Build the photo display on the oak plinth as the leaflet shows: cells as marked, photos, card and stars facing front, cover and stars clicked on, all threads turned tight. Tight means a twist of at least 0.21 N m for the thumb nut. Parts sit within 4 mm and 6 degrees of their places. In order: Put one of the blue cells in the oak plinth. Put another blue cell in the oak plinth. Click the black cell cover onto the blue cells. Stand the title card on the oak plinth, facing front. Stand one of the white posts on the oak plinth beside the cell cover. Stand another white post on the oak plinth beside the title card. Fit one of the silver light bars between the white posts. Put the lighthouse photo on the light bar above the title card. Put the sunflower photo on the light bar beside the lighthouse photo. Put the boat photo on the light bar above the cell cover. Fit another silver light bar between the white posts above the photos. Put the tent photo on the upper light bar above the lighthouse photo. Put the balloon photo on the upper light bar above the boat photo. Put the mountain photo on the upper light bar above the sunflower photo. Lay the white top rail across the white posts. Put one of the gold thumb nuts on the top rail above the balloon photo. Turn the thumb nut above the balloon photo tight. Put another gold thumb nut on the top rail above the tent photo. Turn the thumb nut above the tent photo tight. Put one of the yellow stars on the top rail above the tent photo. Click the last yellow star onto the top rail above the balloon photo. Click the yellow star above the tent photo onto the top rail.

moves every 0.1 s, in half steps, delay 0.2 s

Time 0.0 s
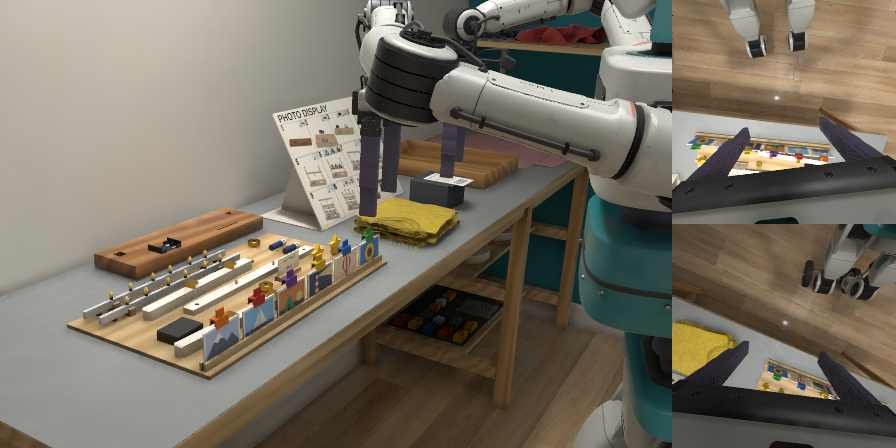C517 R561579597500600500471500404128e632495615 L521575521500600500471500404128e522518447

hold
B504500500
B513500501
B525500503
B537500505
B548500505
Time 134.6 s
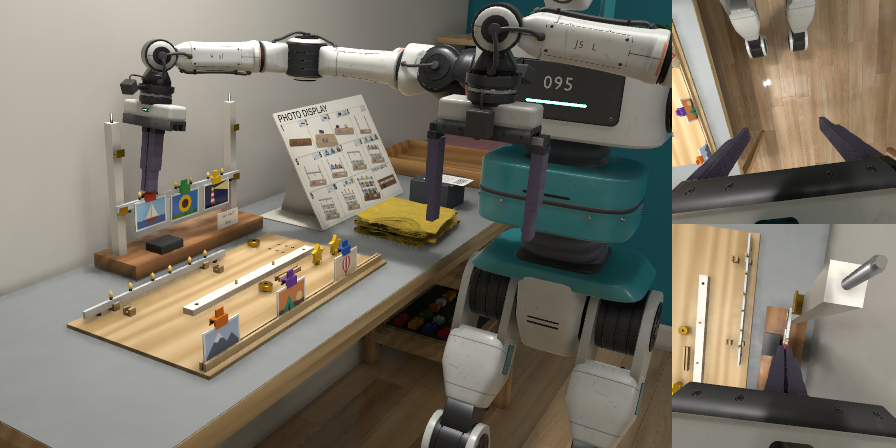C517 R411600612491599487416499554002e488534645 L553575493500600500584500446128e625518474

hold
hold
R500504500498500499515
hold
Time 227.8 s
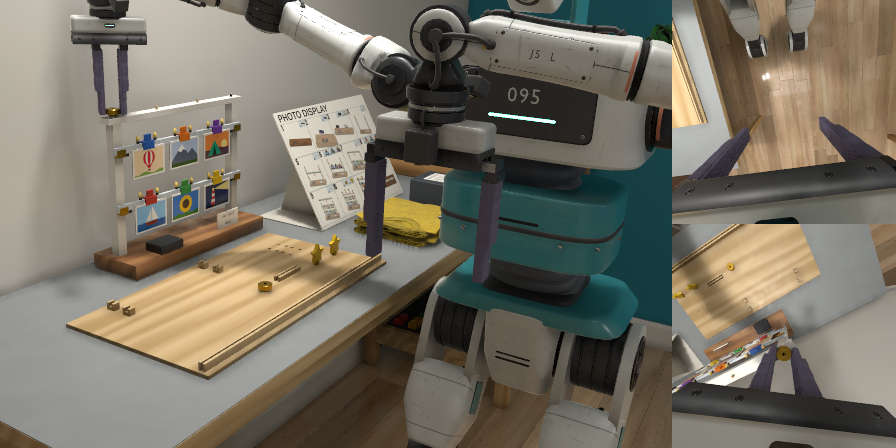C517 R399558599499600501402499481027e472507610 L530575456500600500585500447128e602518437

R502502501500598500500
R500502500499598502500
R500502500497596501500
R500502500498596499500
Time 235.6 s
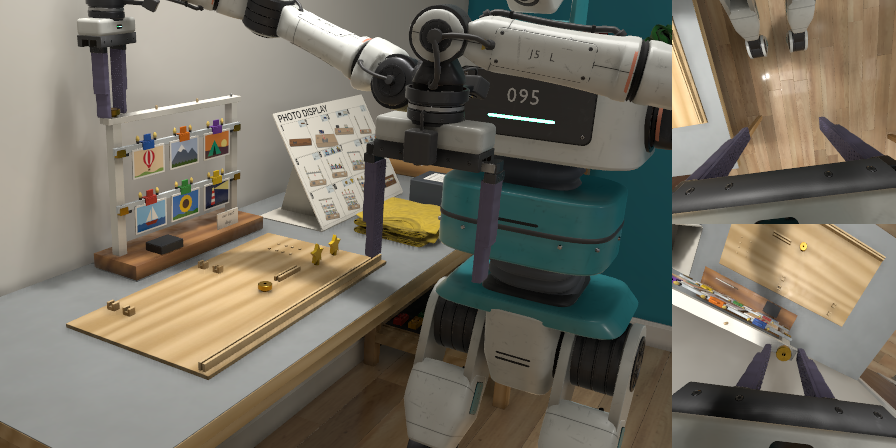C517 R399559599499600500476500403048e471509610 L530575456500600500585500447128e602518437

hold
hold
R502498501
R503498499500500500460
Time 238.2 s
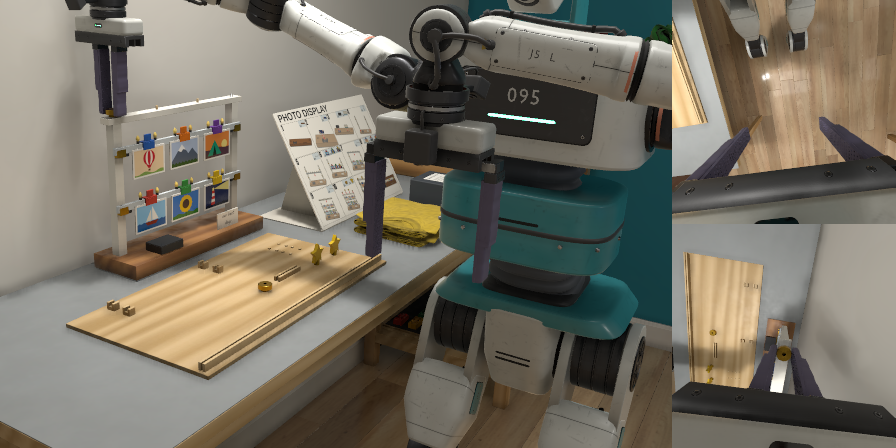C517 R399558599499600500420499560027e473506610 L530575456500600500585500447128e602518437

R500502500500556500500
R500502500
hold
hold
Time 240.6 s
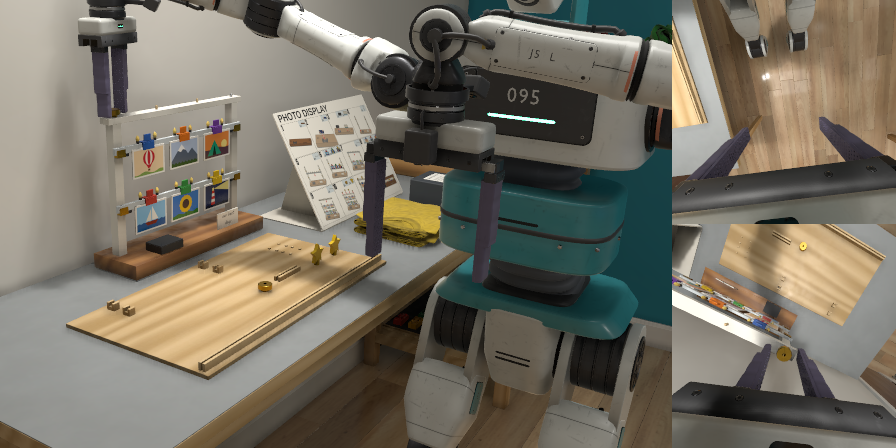C517 R399558599499600500477500403048e472509611 L530575456500600500585500447128e602518437

hold
R498498499500500500460
R498498499500500500460
R500500500500500500460
R500500500500500500466
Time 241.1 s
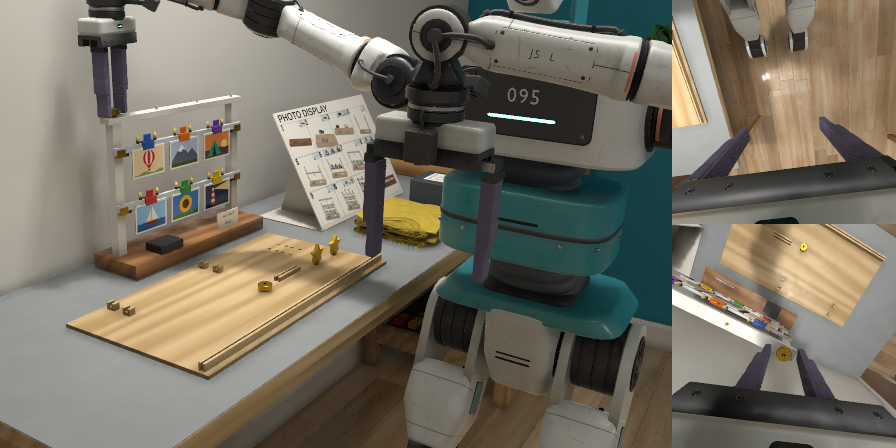C517 R399558599500600501477500403045e471509610 L530575456500600500585500447128e602518437

hold
hold
hold
hold
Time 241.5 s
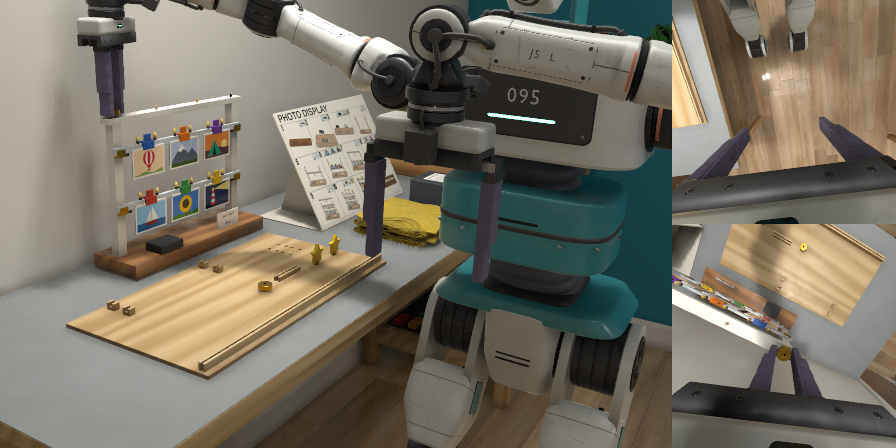C517 R399558599500600501477500403027e471509610 L530575456500600500585500447128e602518437

R500502500500506500500
R500502500499542502500
R500502500499578502500
R499502502500594500500e500502500
R498502499500596500500
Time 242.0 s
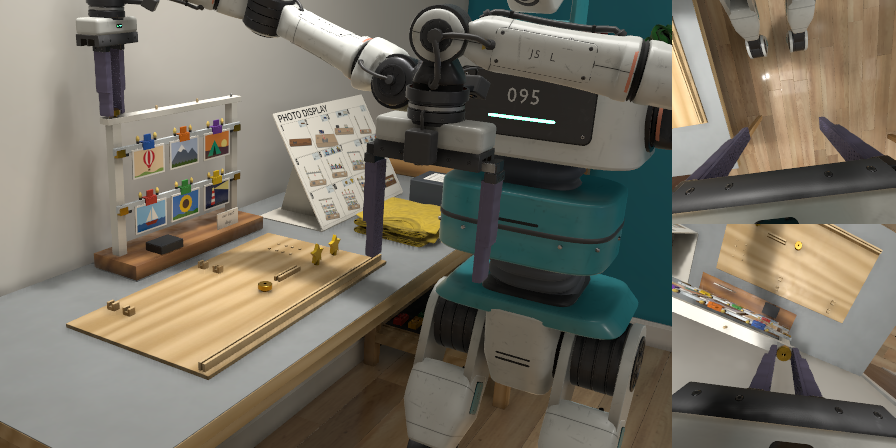C517 R399558599499600500456500410027e472509610 L530575456500600500585500447128e602518437

R500502500500596500500
R502502501500596500500
R500502500497598501500
R500502500498598499500
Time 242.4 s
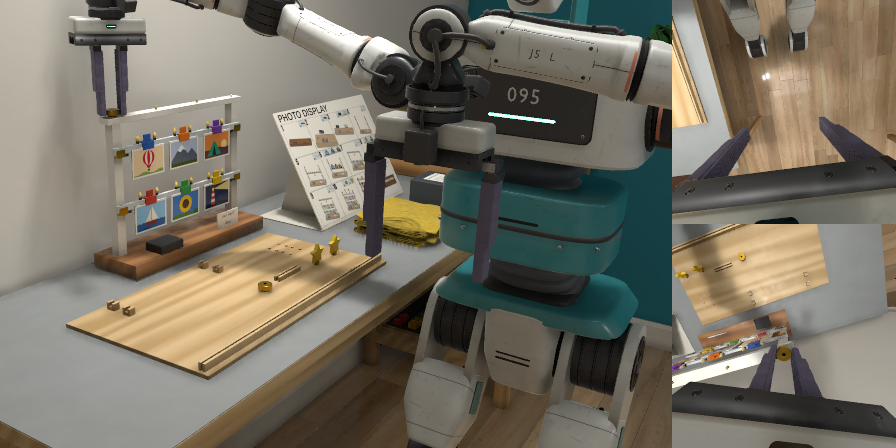C517 R399558599499600501407499463027e472508610 L530575456500600500585500447128e602518437

R500502500500596500500
R500502500500596500500
R500502500497598501500
R500502500497598501500
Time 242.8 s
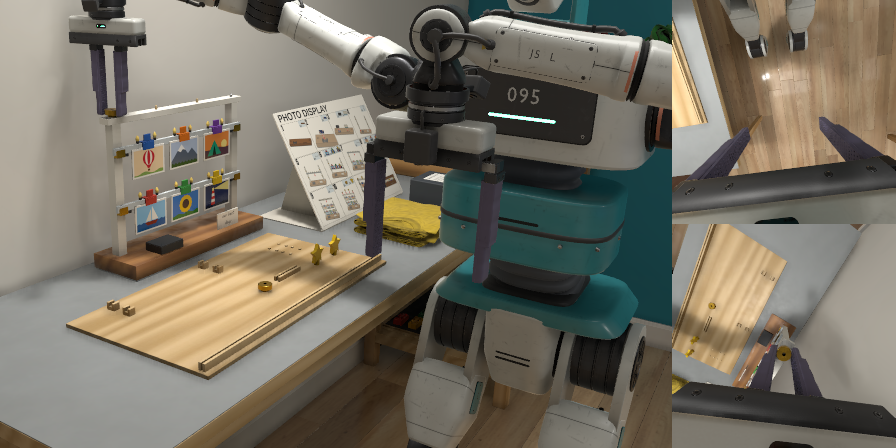C517 R399558599499600501404499527027e472507610 L530575456500600500585500447128e602518437

R500502500500596500500
R500502500500590500521
R500502500500556500500
hold
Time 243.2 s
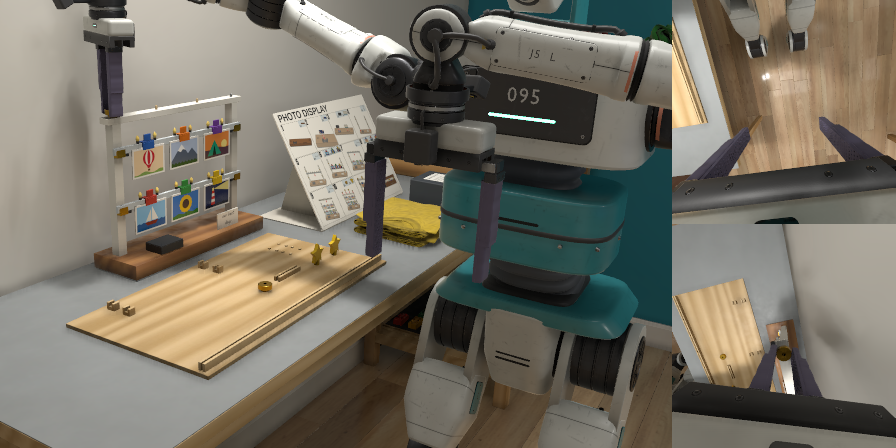C517 R399558599499600501447499585027e473505609 L530575456500600500585500447128e602518437

R500502500500502500500
hold
hold
R500498500500492500500
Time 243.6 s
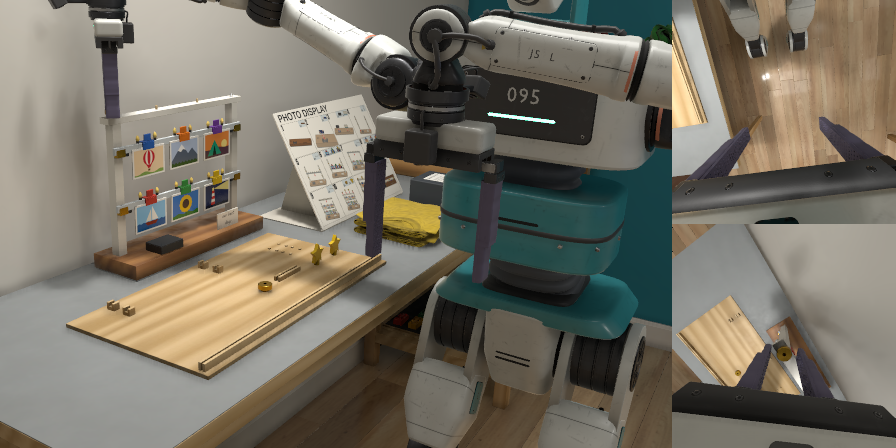C517 R399559599499600501470499595048e473504609 L530575456500600500585500447128e602518437

R500500500500458500500
R500500500500422500500
R500500500501406498500
R500500500501404498500
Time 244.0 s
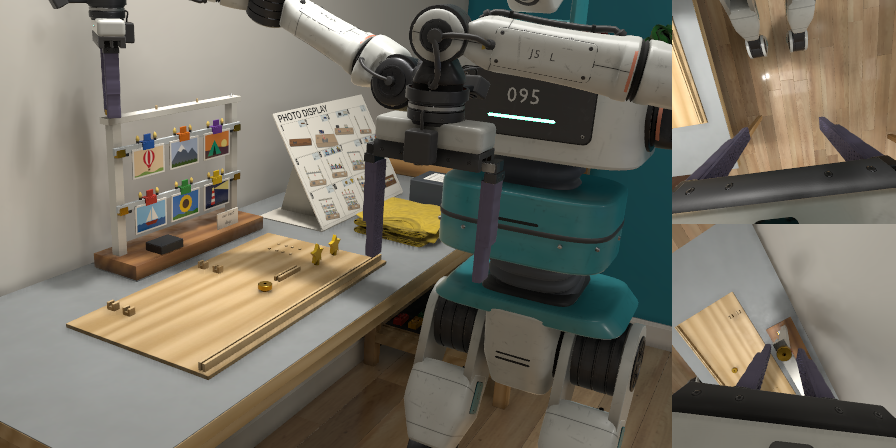C517 R399559599499600501457499590048e473504609 L530575456500600500585500447128e602518437

R500500500501404498500
R500500500500404500500
R500500500500404500500
R500500500501402498500
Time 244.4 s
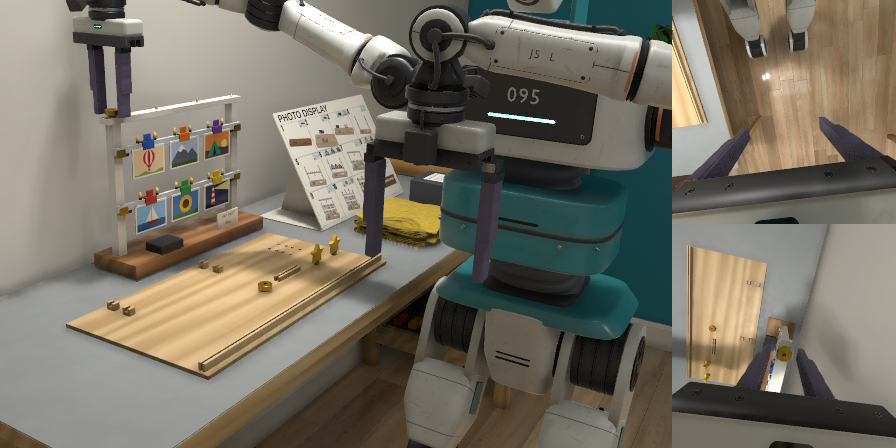C517 R399558599499600501405499530048e472507610 L530575456500600500585500447128e602518437

R500500500503402499500
R500500500502404501500
R500500500500404500500
R500502500501404498500
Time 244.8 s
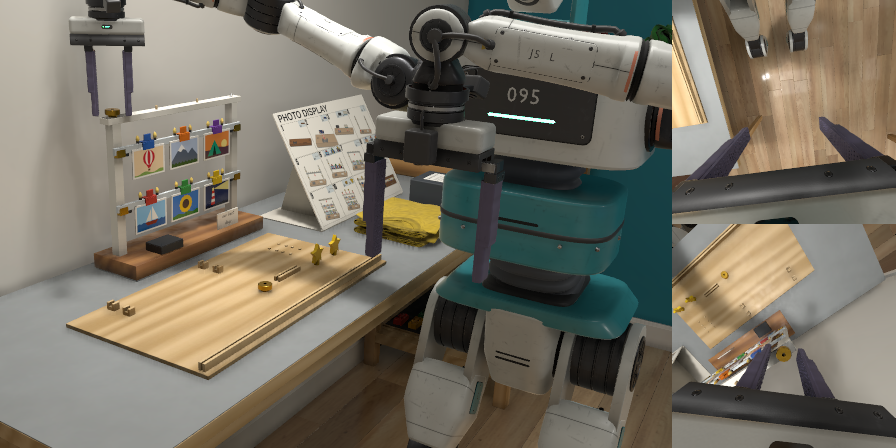C517 R399558599499600501409499458048e472508610 L530575456500600500585500447128e602518437

R500502500501404498500
R500500500503410499500
R500498500502444501500
hold
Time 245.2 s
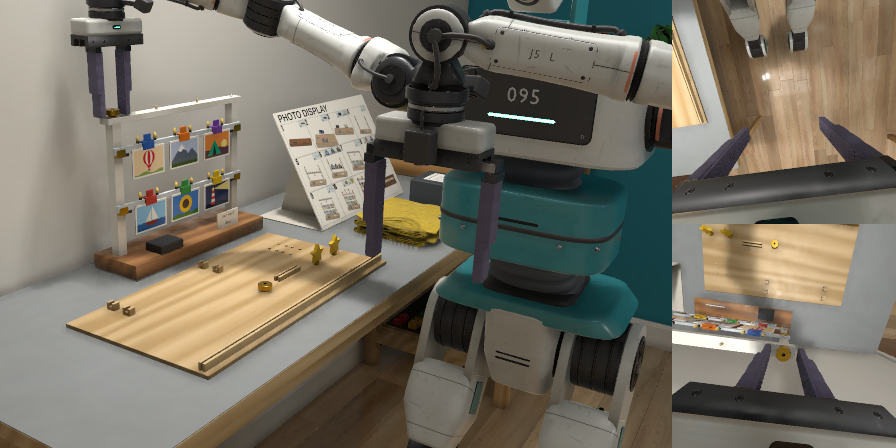C517 R399559599499600500453500412048e471509610 L530575456500600500585500447128e602518437

R500500500500498500500
hold
hold
hold
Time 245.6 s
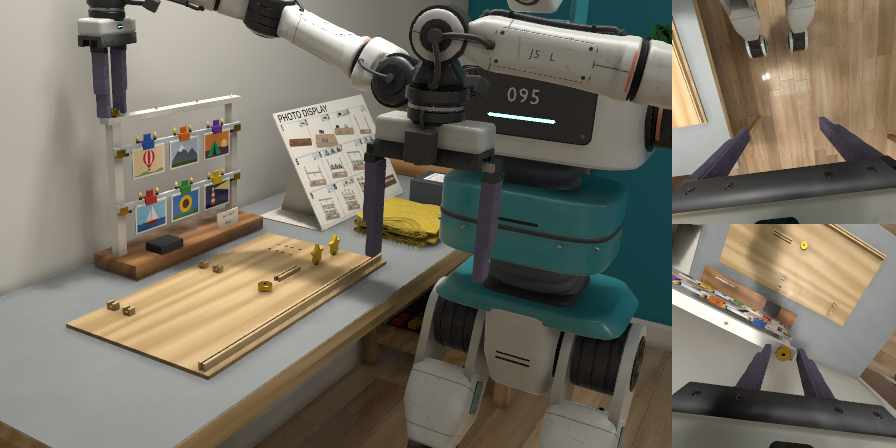C517 R399559599499600501477500403048e472509611 L530575456500600500585500447128e602518437

R502498501500500500460
R501498503500500500460
R499500502500500500460
R500500500500500500460
R501502498500500500490
R500502500500500500490
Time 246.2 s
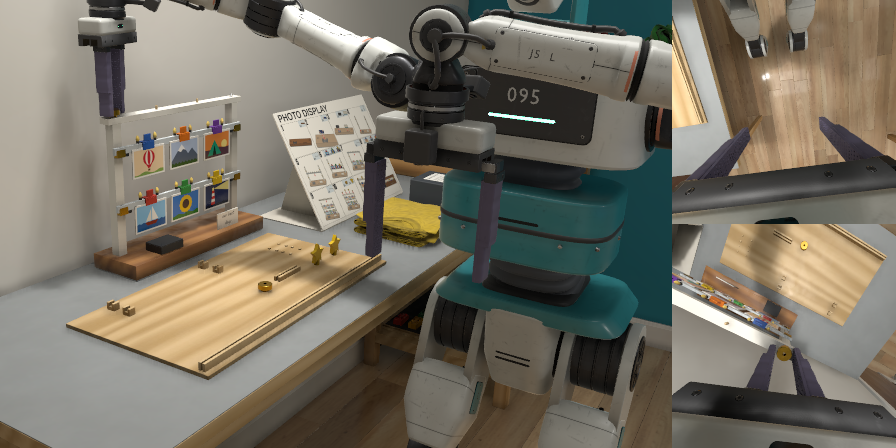C517 R399558599499600501477500403027e472509611 L530575456500600500585500447128e602518437

R500502500498500499490
hold
R498504499500508500500
R498504499500542500500
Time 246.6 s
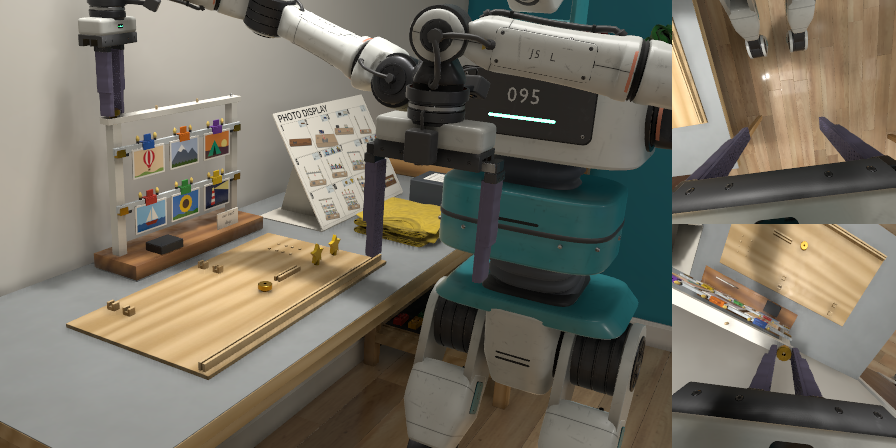C517 R399558599499600500477500403027e472509611 L530575456500600500585500447128e602518437

R498504499500578500500e498504499
R500504500500594500500
R499504502497598501500
R499504502497598501500
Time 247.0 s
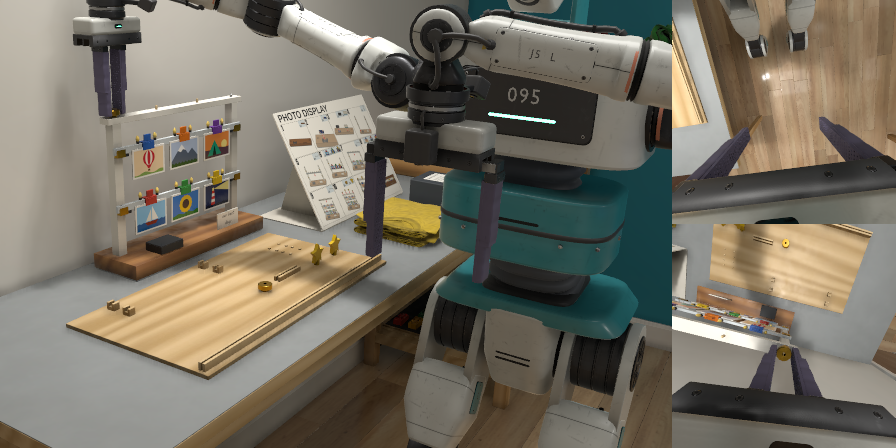C517 R399558599499600501441500419027e471509610 L530575456500600500585500447128e602518437

R500504500500598500500
R500504500500598500500
R500504500500598500500
R500504500498598499500
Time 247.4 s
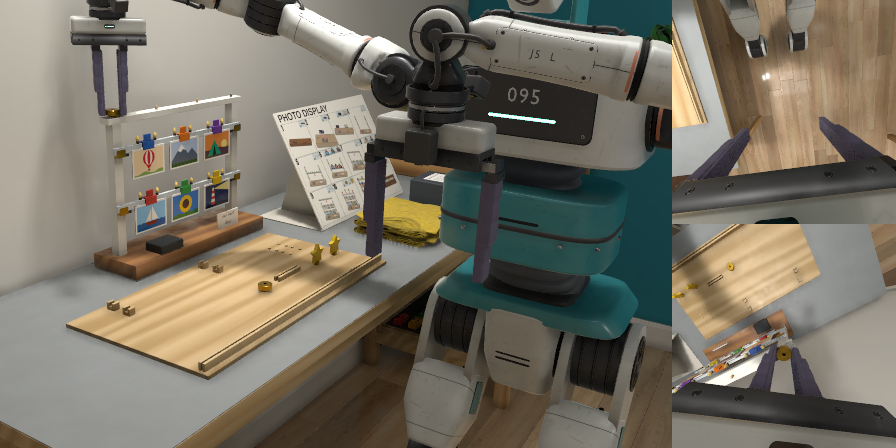C517 R399558599499600501402499481027e472508610 L530575456500600500585500447128e602518437

R500504500498598499500
R500504500498598499500
R500504500500598500500
R500504500500598500500
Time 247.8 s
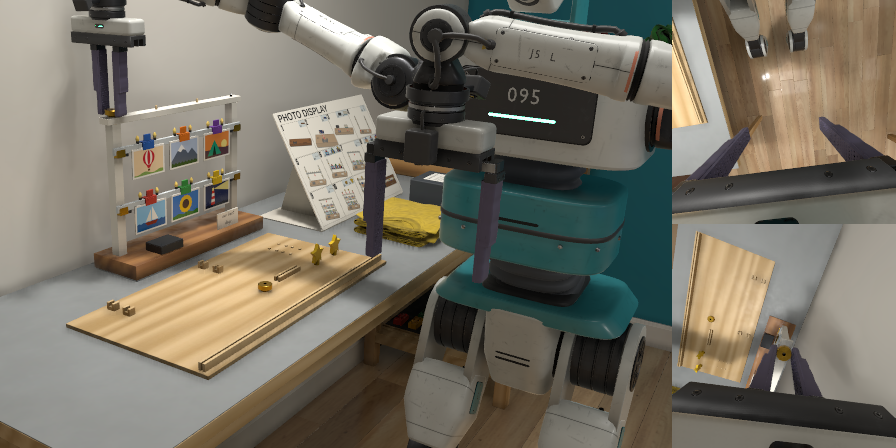C517 R399558599499600501410499544027e472506610 L530575456500600500585500447128e602518437

R500504500499592502521
R500502500497558501500
R500502500498522499500
R498502499500506500500
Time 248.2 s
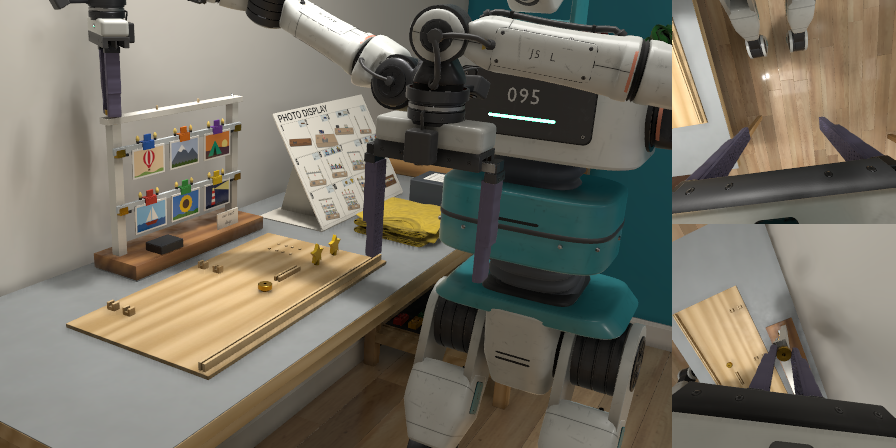C517 R399559599499600501465499594027e473504609 L530575456500600500585500447128e602518437

hold
hold
R500498500500494500500
R500500500500460500500
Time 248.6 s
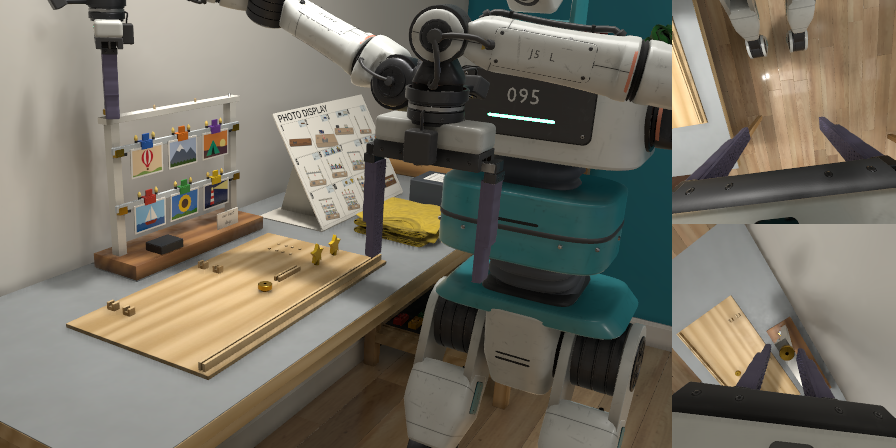C517 R399559599499600501470499595048e473504609 L530575456500600500585500447128e602518437

R500500500500422500500
R500500500501406498500
R500500500503404499500
R500500500503404499500
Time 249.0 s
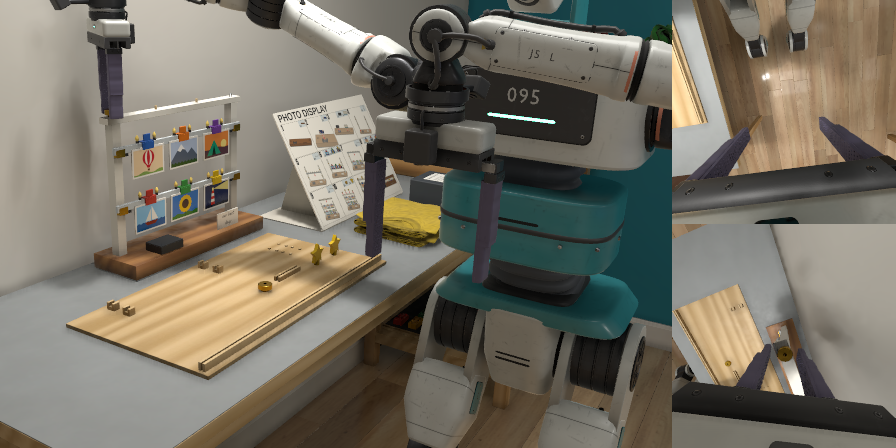C517 R399559599499600500435499576048e472506609 L530575456500600500585500447128e602518437

R500500500500402500500
R502502501501402498500
R500502500501404498500
R500500500501404498500
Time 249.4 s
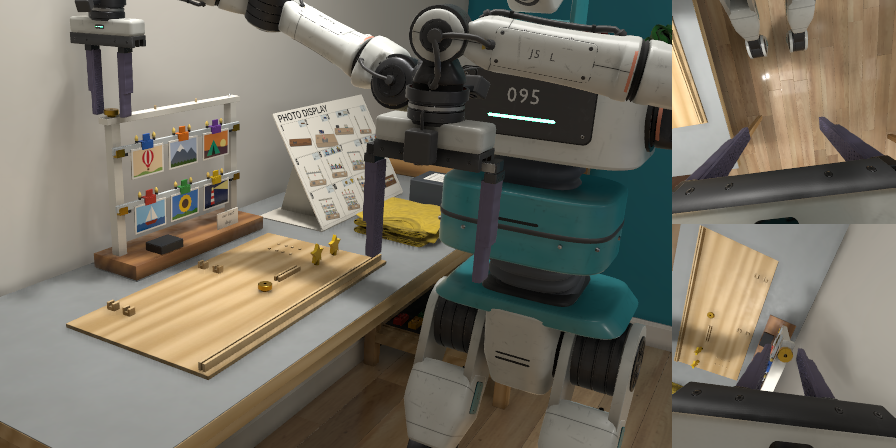C517 R399559599499600501402499521048e472507610 L530575456500600500585500447128e602518437

R500498500500404500500
R500500500500404500500
R500500500503402499500
R500500500503402499500
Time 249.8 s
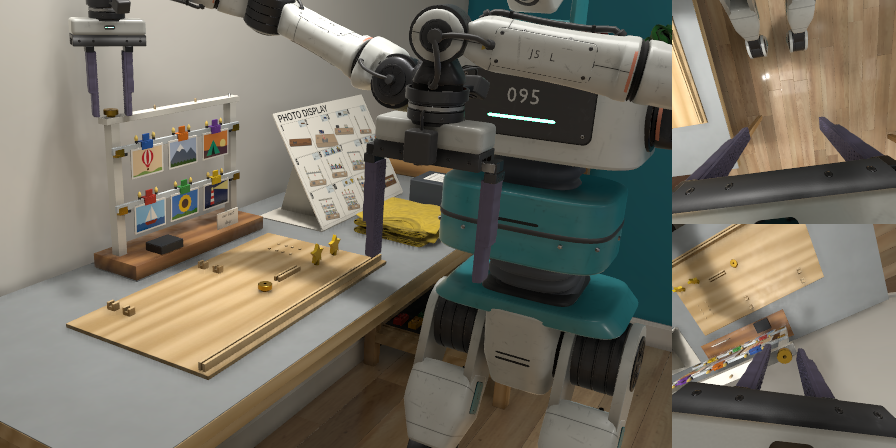C517 R399559599499600500419499442048e472509610 L530575456500600500585500447128e602518437

R500500500501410498500
R502500501500446500500
R500500500500482500500
R500500500
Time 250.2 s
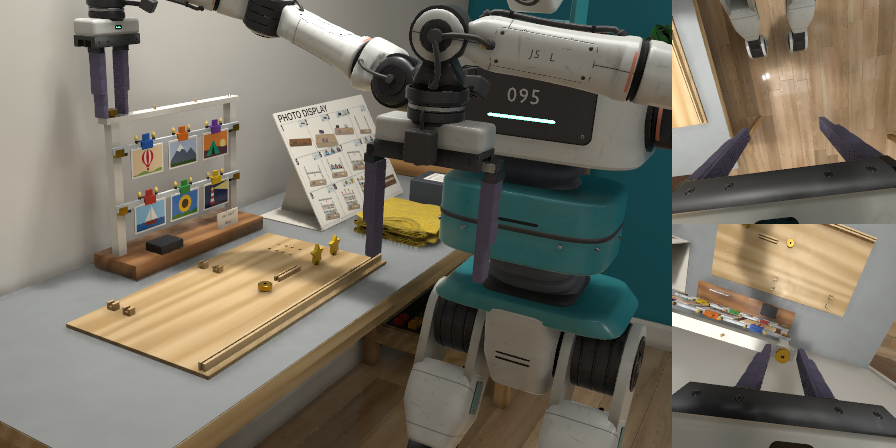C517 R399559599499600500473500404048e472509611 L530575456500600500585500447128e602518437

hold
hold
R497498501
R495496504500500500460
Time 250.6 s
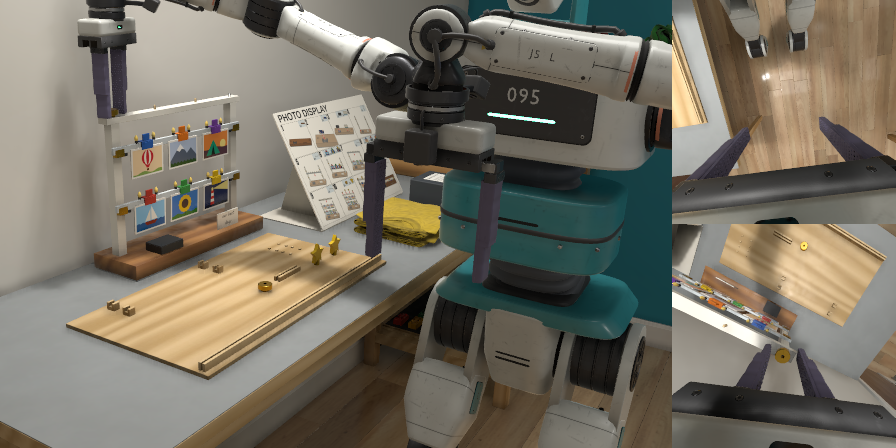C517 R399559599499600500477500403048e471509611 L530575456500600500585500447128e602518437

R496498502500500500460
R497500501500500500460
R500500500
R500500500500500500471
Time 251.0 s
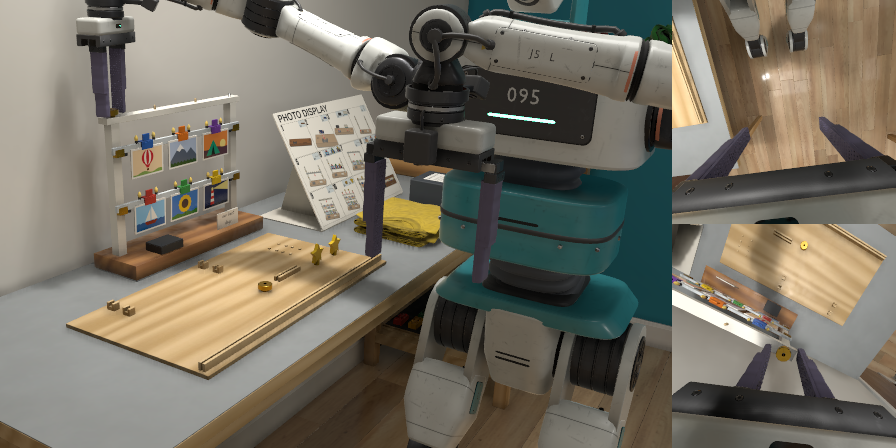C517 R398558599499600500477500403040e471509609 L530575456500600500585500447128e602518437

hold
hold
hold
R500502500500508500500
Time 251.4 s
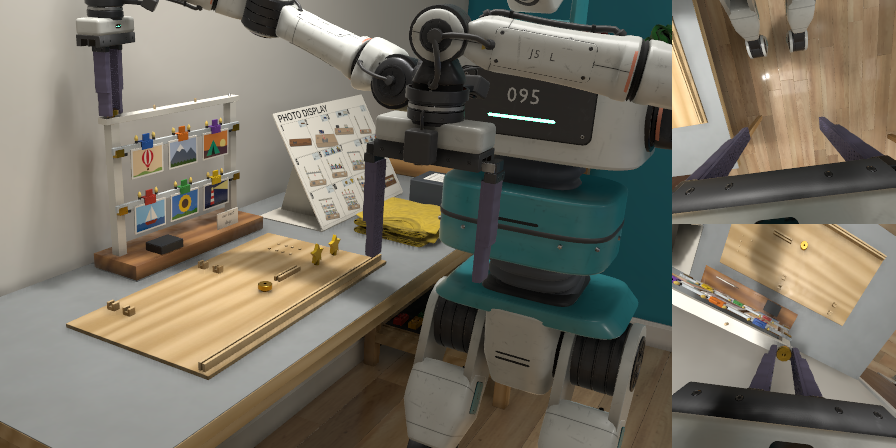C517 R398558599499600500477500403027e471509609 L530575456500600500585500447128e602518437

R500502500500544500500
R500502500500584500500e502504501
R500502500499602502500
R500502500499598502500
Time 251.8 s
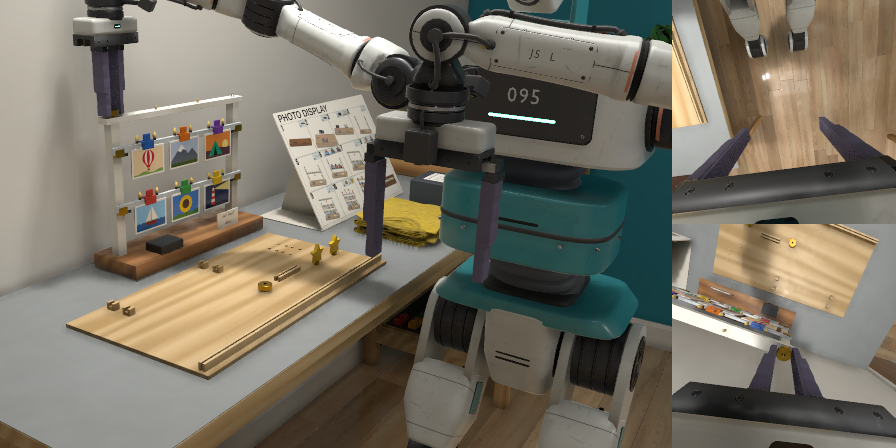C517 R398558600499600501447500415028e471509609 L530575456500600500585500447128e602518437

R500502500498562499500
hold
R500500500500506500500
hold
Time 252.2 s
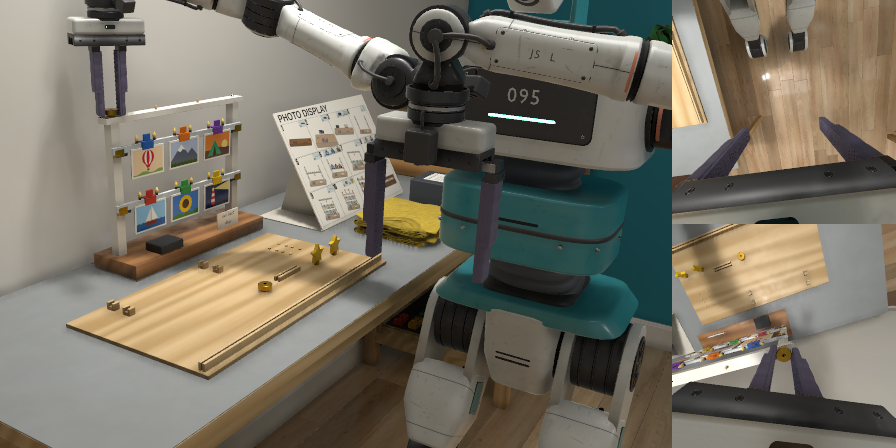C517 R398559599499600500414500448027e471509609 L530575456500600500585500447128e602518437

hold
R499500502500516500500
R499500502500530500500
R500500500500522500500
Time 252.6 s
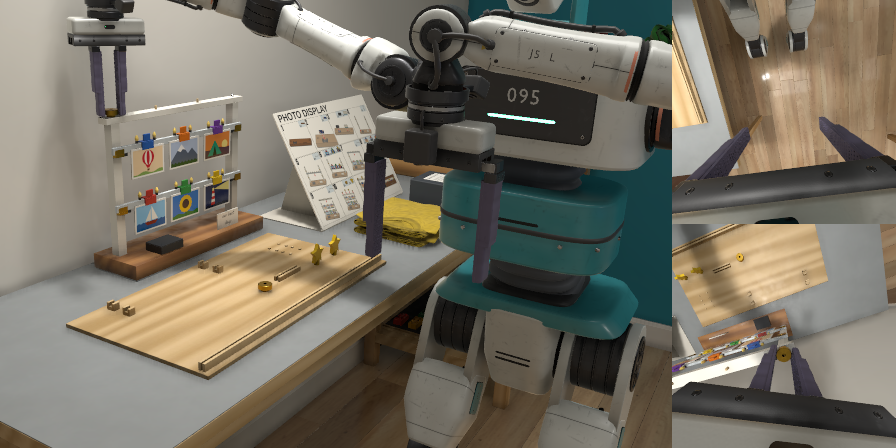C517 R398559599499600501412500453027e471509609 L530575456500600500585500447128e602518437

hold
hold
R500500500500516500500
R500500500499530502500
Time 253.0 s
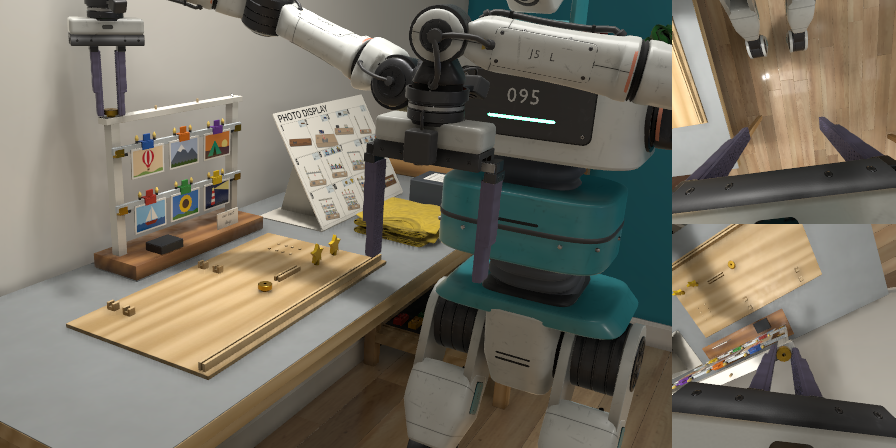C517 R398559599499600501408500461027e471508609 L530575456500600500585500447128e602518437

R500500500499522502500
hold
hold
R499500502500502500515
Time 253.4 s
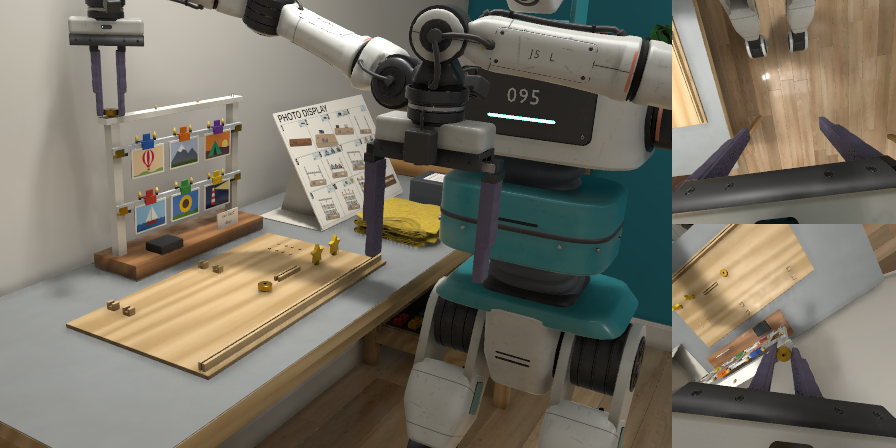C517 R398559599499600500404499474027e471508610 L530575456500600500585500447128e602518437

hold
hold
hold
hold
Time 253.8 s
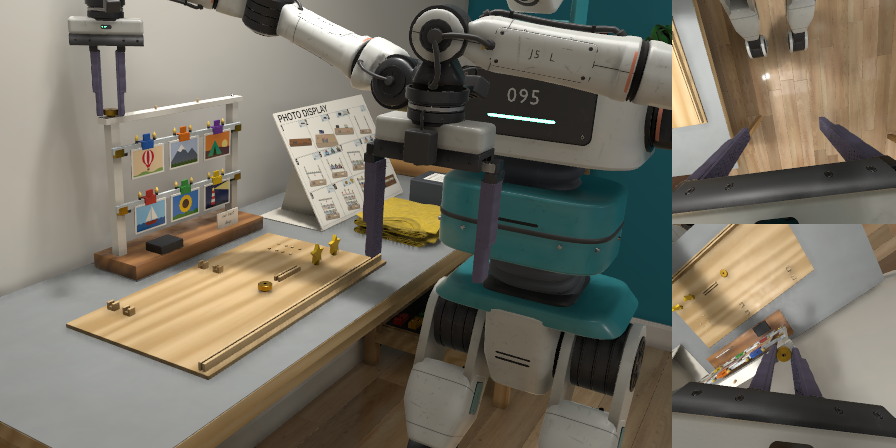C517 R398559600499600500403499474039e471508609 L530575456500600500585500447128e602518437

hold
hold
hold
R500488500
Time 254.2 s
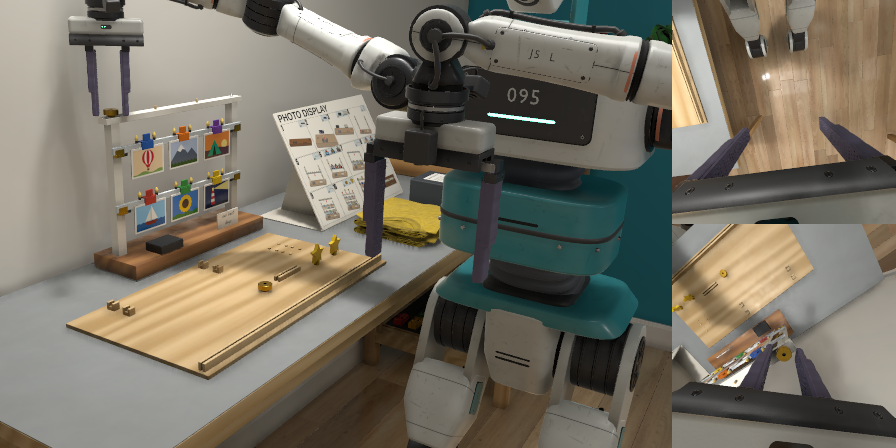C517 R398559600499600500403499475042e471508610 L530575456500600500585500447128e602518437

R504476498500502500504
R519462493500506500500
R535454487500510500500
R558464479500516500500e543470536
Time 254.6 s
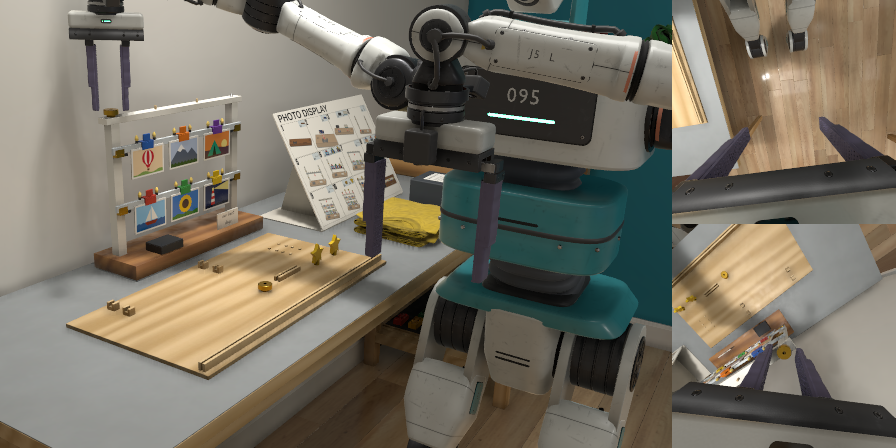C517 R399555599499600500403499476042e471507609 L530575456500600500585500447128e602518437

R577488475500524500500e558472554
R579522476498524499500
R573550477497522498500
R566568477498522496500
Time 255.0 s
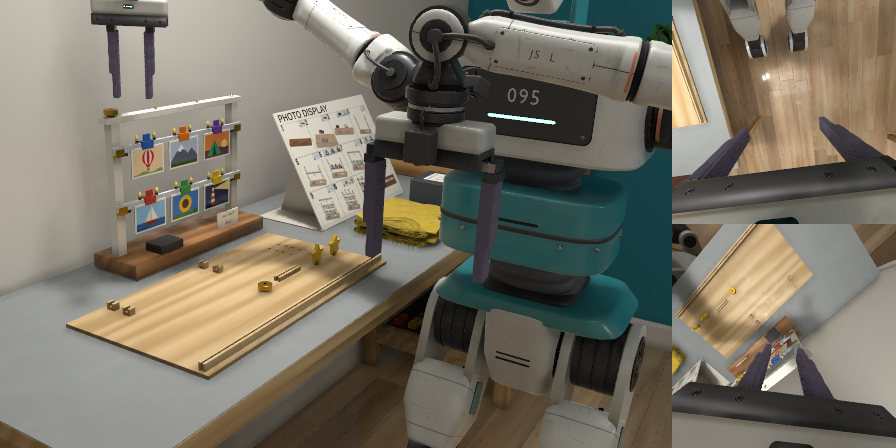C517 R412550595498600501401498490046e481501617 L530575456500600500585500447128e602518438

R565574476499520497500
R565576479499518497500
R564576480498518499500e533512530
R562576479498518499500
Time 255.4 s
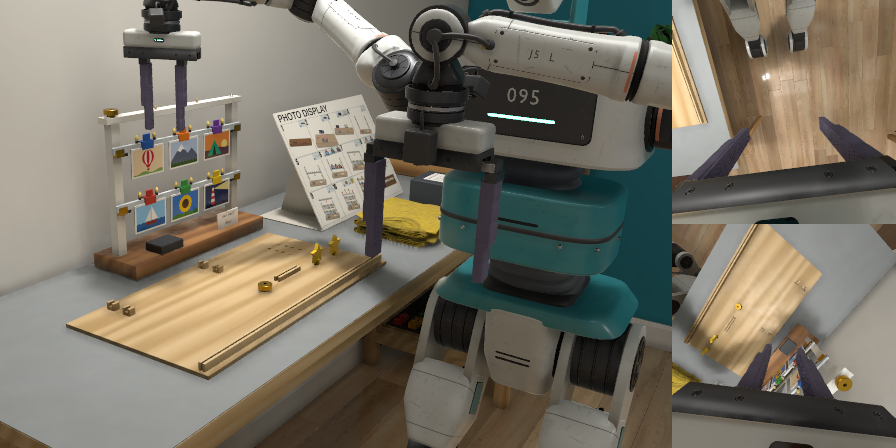C517 R429567589499600501400499507046e493502628 L530575456500600500585500447128e602518437

R561576478498518499500
R561576478498520499500
R562576479498520499500
R562576479498518499500
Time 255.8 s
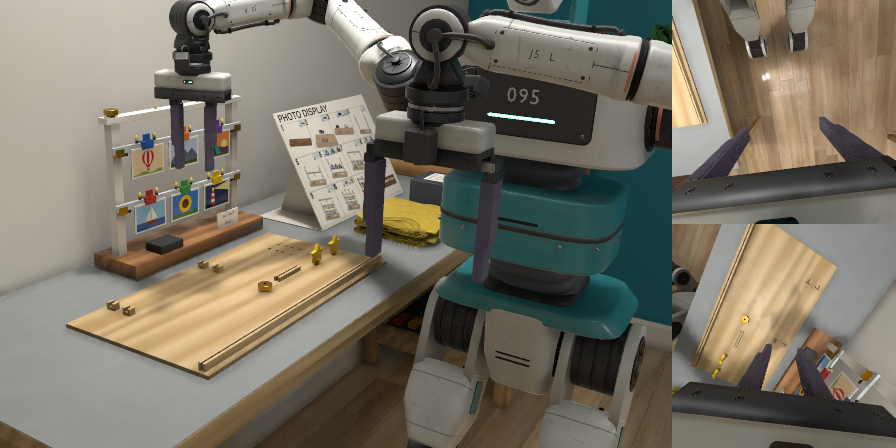C517 R443584584499600500402499522046e499503632 L530575456500600500585500447128e602518437

R562574479500518500500
R561574481501518498500
R561576481498518499500
R561576478498520499500
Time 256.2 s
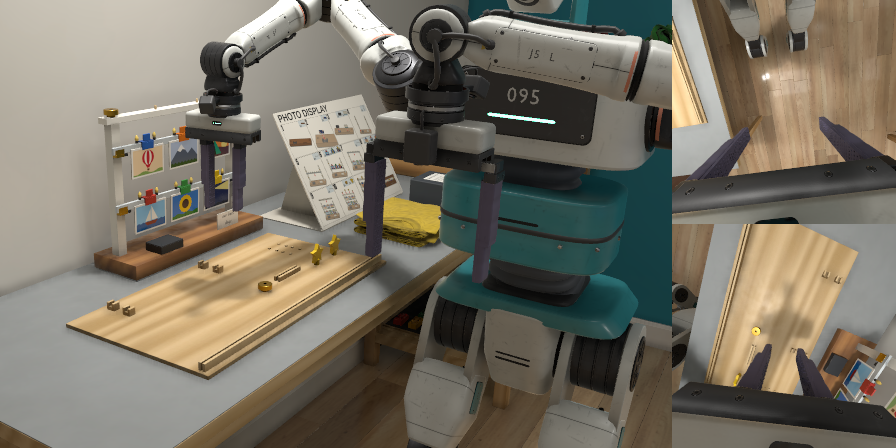C517 R456601580500600501407499536046e500502632 L530575456500600500585500447128e602518437

R561574478500518500500
R553572483500516500500
R543564486498514499500
R528546490498508499500
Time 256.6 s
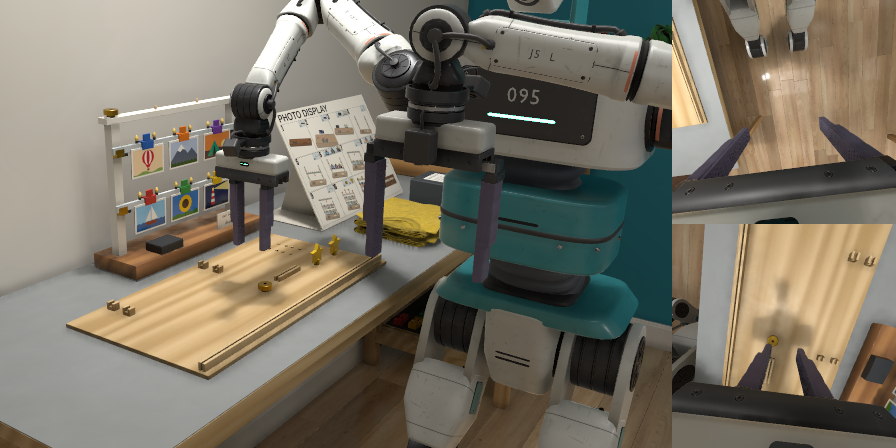C517 R468616576500600501412500547046e495503630 L530575456500600500585500447128e602518437

R513526495500504500500
R506510499
R500502500
hold
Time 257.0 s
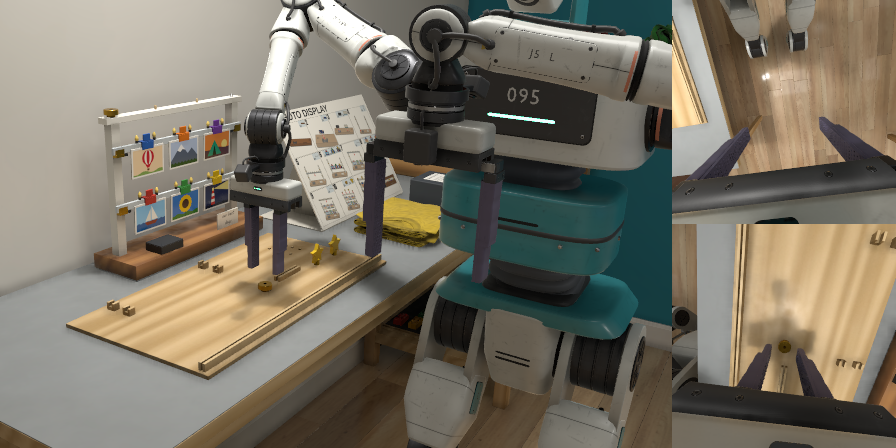C517 R473625574500600500414500552046e488507627 L530575456500600500585500447128e602518437

hold
R500506500
R499512502
R497524501
R498532499
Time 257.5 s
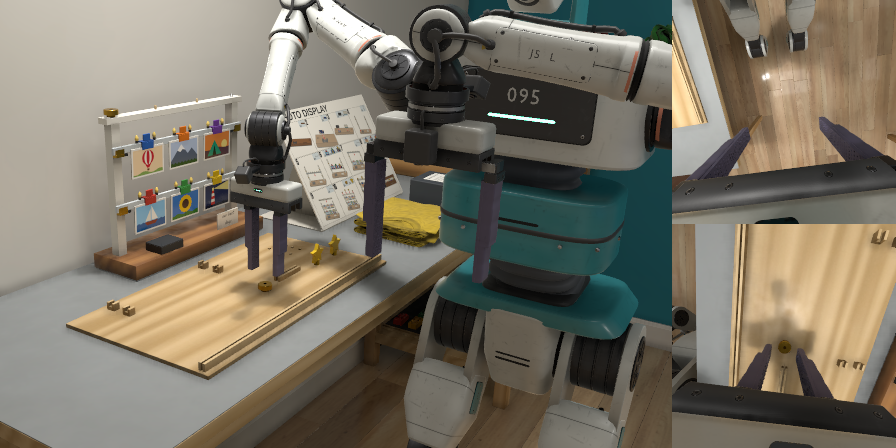C517 R473626574500600500414500552046e488507627 L530575456500600500585500447128e602518437

R500534500
R502530501
R500520500
R499510502
